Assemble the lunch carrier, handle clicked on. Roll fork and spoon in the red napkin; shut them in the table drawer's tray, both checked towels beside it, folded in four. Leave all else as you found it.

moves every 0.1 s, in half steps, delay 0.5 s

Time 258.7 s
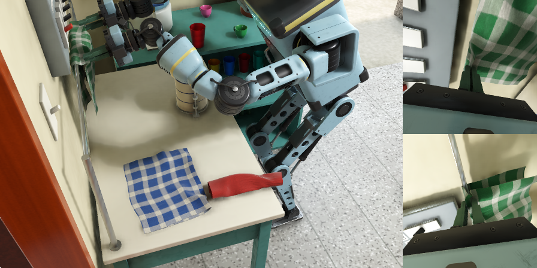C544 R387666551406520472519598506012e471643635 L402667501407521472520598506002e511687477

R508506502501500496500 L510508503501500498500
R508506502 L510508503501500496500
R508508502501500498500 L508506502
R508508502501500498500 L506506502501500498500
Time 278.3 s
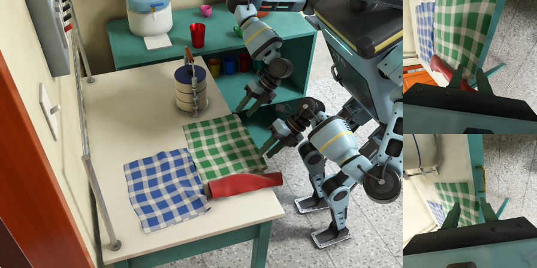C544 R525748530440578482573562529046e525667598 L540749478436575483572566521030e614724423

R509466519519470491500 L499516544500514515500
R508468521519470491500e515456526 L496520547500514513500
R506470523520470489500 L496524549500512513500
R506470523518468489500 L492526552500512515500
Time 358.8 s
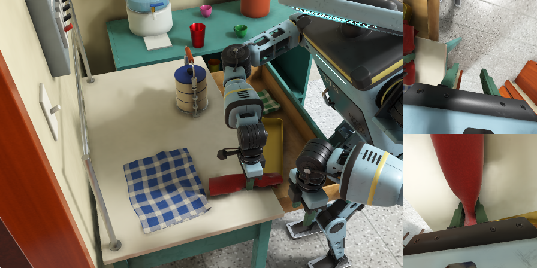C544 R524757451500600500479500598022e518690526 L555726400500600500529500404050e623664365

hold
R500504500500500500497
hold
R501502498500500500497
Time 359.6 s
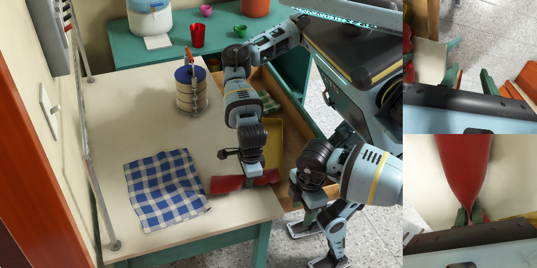C544 R524757451500600500479500598010e518690526 L555726400499600500529500404050e623664365

hold
R500502500
hold
hold
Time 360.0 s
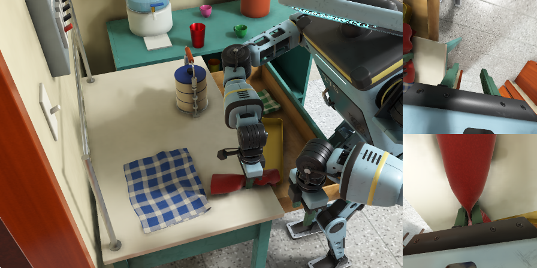C544 R524757451500600500479500598009e518690526 L555726400500600500529500404050e623664365

R500498500
R500494500
R498490499
R498484499
R500480500
R499480502
R499480502
R500480500
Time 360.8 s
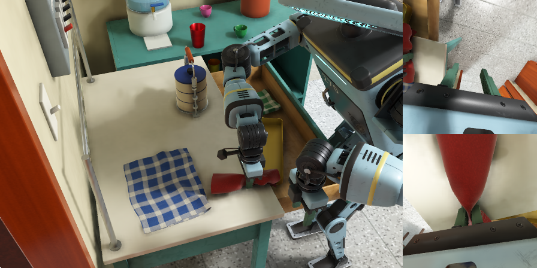C544 R524756451500600500479500598008e518690526 L555726400500600500529500404050e623664365

R501480498
R500482500
hold
hold
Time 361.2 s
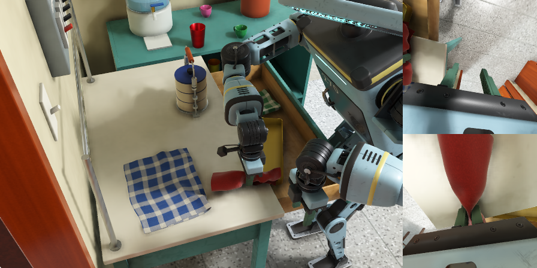C544 R524753451500600500479500598008e517688527 L555726400500600500529500404050e623664365

R500500500
hold
hold
hold
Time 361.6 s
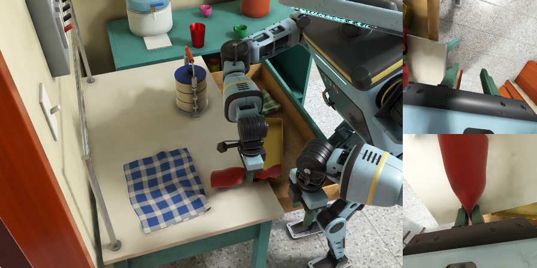C544 R524748451500600500479500598008e517685527 L555726400500600500529500404050e623664365

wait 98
R505486506500498500500
R509472513500494500500
R514460523500490500500
R520456531500484500500
R522468538500478500500
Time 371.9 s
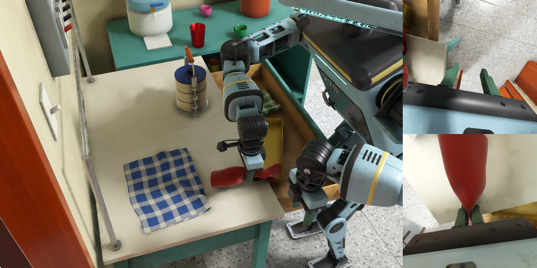C544 R524748451500600500479500598008e517685527 L555726400500600500529500404050e623664365

R523486541500474500500
R523496541500472500500
R519498539500472500500
R518498537500472500500
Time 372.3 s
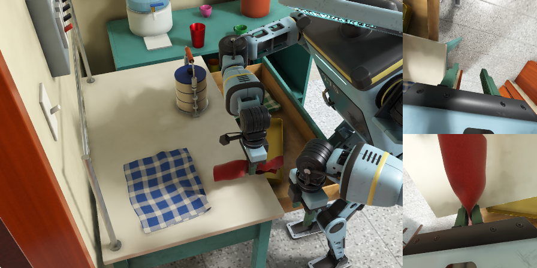C544 R526742454500600500474500596008e515683529 L555726400500600500529500404050e623664365

R517498534500472500500
R517500534500472500500
R516500536502472501500
R518500537502470499500
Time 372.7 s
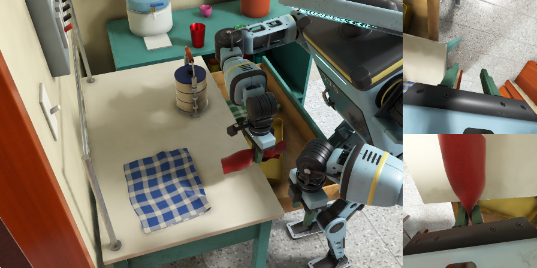C544 R532739463500600500455500589008e512680536 L555726400500600500529501404050e623664365

R518498537501470498500
R518498537500472500500
R520498537500472500500
R523500542500472500500
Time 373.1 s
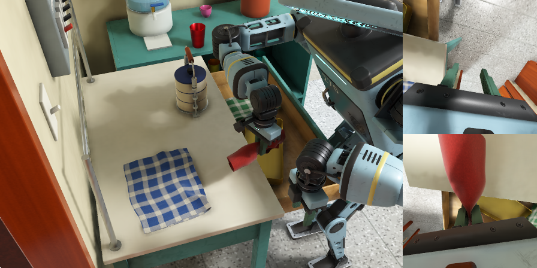C544 R535739471500600499437500578008e510680543 L555726400500600500529500404050e623664365

R524502545500472500500
R526506546500472500500
R528510546500472500500
R530514547502472501500
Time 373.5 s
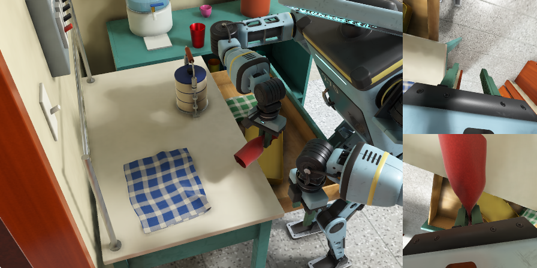C544 R539738479500600500422500562008e508680548 L555726400500600500529500404050e623664365

R529518549502472501500
R530522551500474500500
R528526552500476500500
R522536551500480500500e498512533
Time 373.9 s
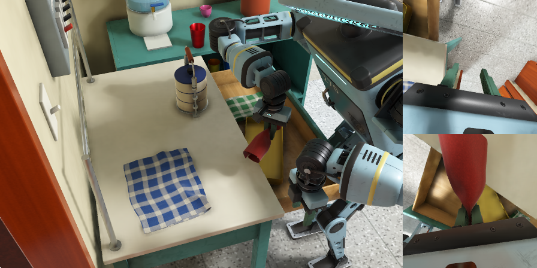C544 R544739487500600500411500546008e507680555 L555726400499600500529500404050e623664365

R516544545501484498500e501520532
R510552536501490498500e504530528
R505558531500494500500
R504560528
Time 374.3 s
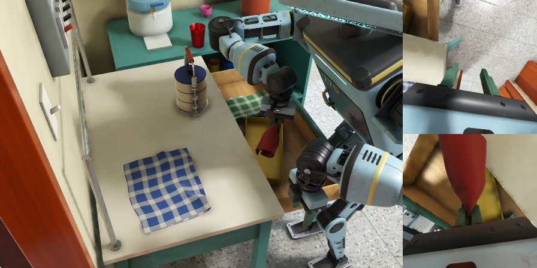C544 R552744499500600500403500525008e507682561 L555726400500600500529501404050e623664365

R506560529500498500500
R505558531
R505554531
R504544526
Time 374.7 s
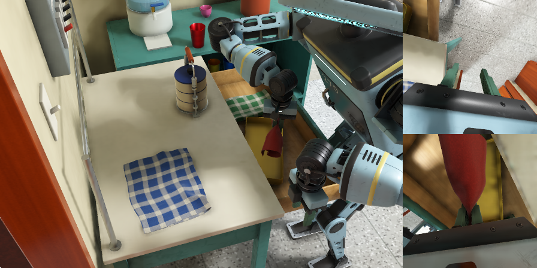C544 R555754508500600500401500514008e507687567 L555726400499600500529500404050e623664365

R505532518
R501516509
hold
hold
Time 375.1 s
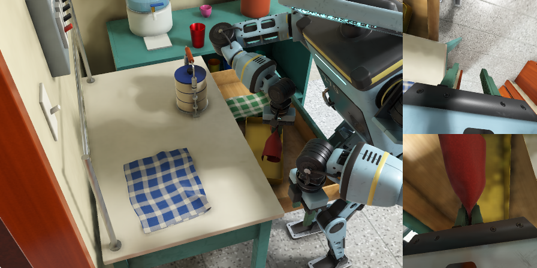C544 R556767515501600500401501513008e509695573 L555726400499600500529500404050e623664365

hold
hold
R500500500
hold
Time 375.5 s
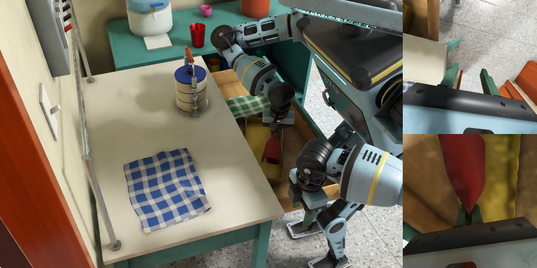C544 R557773518500600500401500513008e511700577 L555726400500600500529500404050e623664365

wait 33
R500502500
R500506500499500502500
R499510502
R499512502
R498510501
R499510502
R499510502
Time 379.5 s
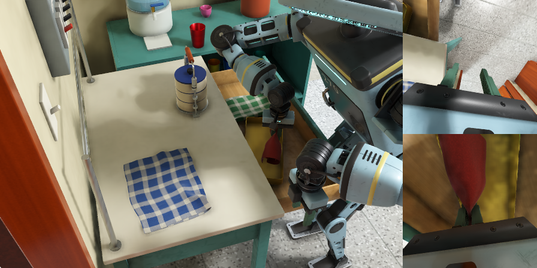C544 R557773518500600500401500513008e511700577 L555726400500600500529500404050e623664365

R498510501
R498510501
R498510501
R498510501
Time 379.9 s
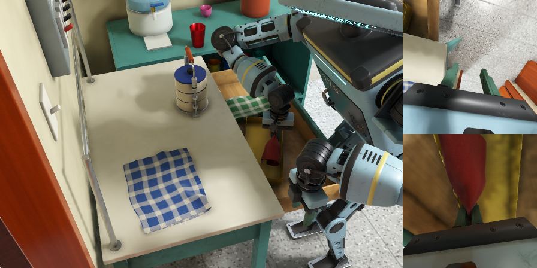C544 R556775519500600500401500513008e511701578 L555726400500600500529500404050e623664365

R497510503
R495510503
R495510503
R496510501
